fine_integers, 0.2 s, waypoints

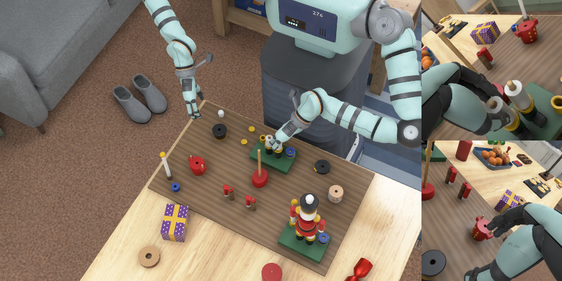R 396 -241 182, -9 24 -97, 94 33 0, 60, tips 12 3 105, 20 76 105, 5 75 105. L 365 26 117, -5 -24 -97, -97 26 -2, 16, tips 13 -25 104, 19 -53 105, 5 -55 105. Base. Camera 1242 452 1755, -41 -32 -85, -50 86 -9
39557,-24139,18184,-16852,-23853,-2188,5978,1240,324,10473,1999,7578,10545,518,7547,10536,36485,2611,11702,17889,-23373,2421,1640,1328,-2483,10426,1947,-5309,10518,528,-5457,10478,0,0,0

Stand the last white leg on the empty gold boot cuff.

39543,-24203,18159,-16855,-23865,-2126,6107,1247,335,10476,1956,7552,10488,510,7528,10524,36535,2595,11144,17889,-23371,2442,223,1402,-3385,10164,1964,-4958,10416,516,-5041,10322,53,9,2
